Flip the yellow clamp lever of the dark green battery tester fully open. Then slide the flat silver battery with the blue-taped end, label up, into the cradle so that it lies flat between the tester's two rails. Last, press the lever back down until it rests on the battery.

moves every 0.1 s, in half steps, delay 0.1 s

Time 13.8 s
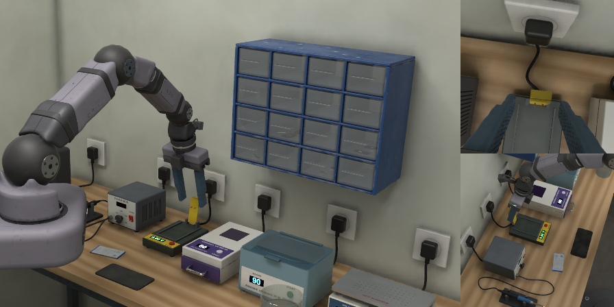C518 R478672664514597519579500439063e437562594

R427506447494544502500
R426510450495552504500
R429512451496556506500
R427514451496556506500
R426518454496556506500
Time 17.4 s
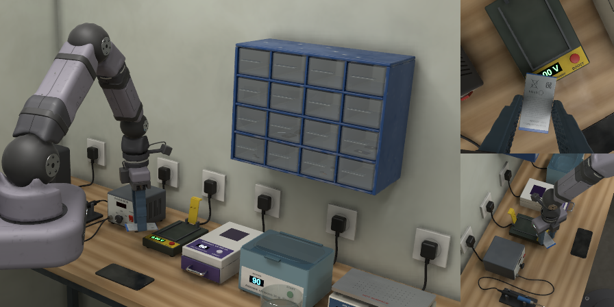C518 R451680642505600502540500408043e429555592

R562504525499444503500
R560508528498446501500
R557512529498454501500
R553516531498462501500
R540518525500478500500
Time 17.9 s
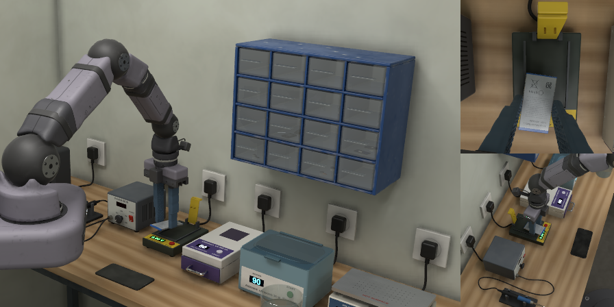C518 R467682649501600501578500437043e438566596

R524518518
R513510510
hold
hold
hold
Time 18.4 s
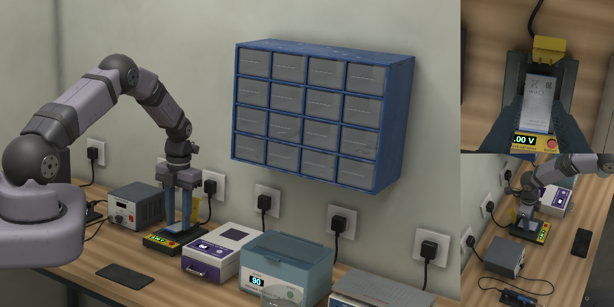C518 R472685653501600502582500442043e440570598

R499508503
R498516507
R500516504
R501508502500498500500
hold
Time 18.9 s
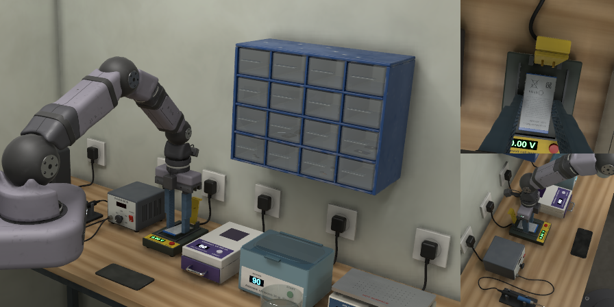C518 R472688654501600502582500442043e441572599

R500502500498500501503
hold
R500500500500500500500
R500488500
R503474503502500499500
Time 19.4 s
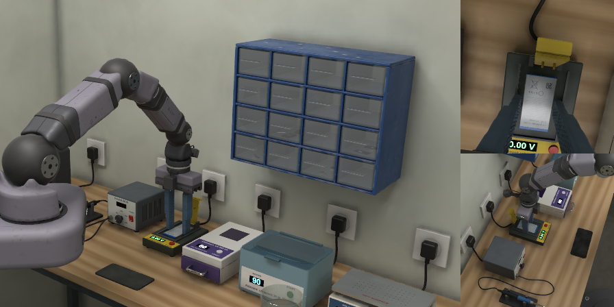C518 R472687654501600501582500443046e440572599

R509456512509500494500
R516444519515500490503
R523442530519500488500
R529452540518500486505
R529470540515500490500
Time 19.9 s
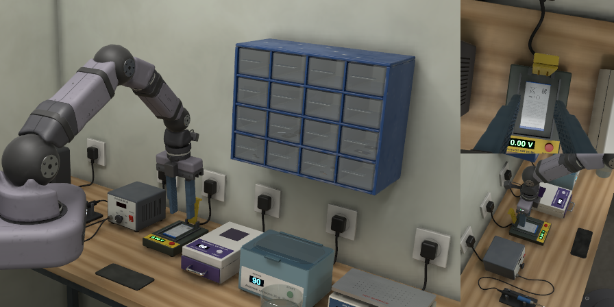C518 R476674659509599513582500443054e438563594

R522484534512500493500
R513494516
R504498505501500497500
hold
hold
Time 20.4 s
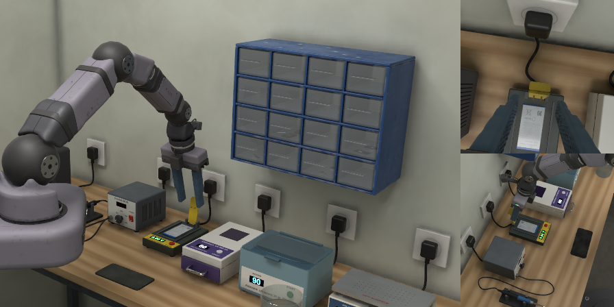C518 R480671665514597520582500443054e438563594

R509500512500500500496
R515498522500500500490
R519500527
R519500527500500500496
R514500518
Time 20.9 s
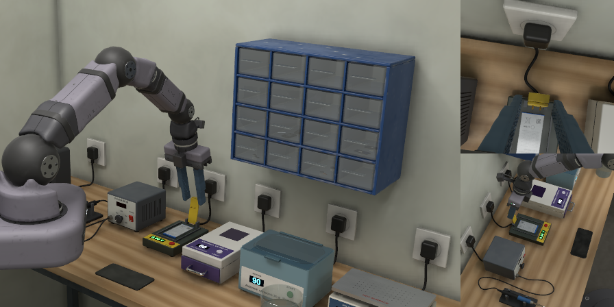C518 R483671669514597519582500443040e440568597

R506500510
hold
hold
R500500500500500500488
hold
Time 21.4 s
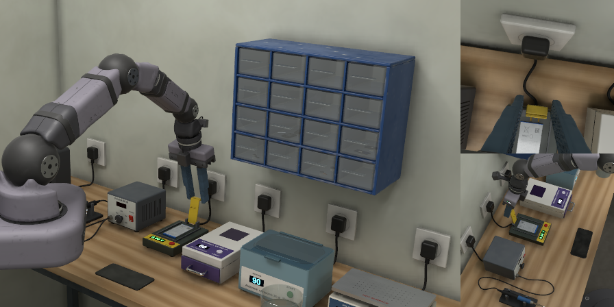C518 R485671671514597519582500443030e440570598

hold
R496498495
R491496488
R485494478
R480496471
